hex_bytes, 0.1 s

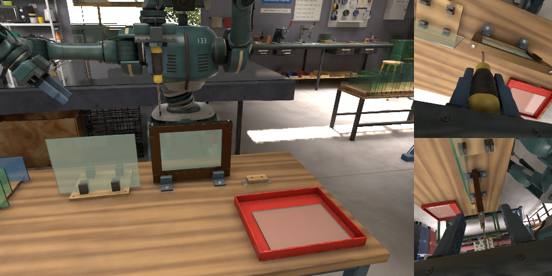R -401 202 728, 62 76 21, -31 0 95, 53. L -142 132 776, 0 100 -1, 96 0 27, 29. Base. Camera 1279, 0 41 91, 100 -1 0

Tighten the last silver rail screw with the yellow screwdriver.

8008008008008008008538297A881B80180463FFD3800800800
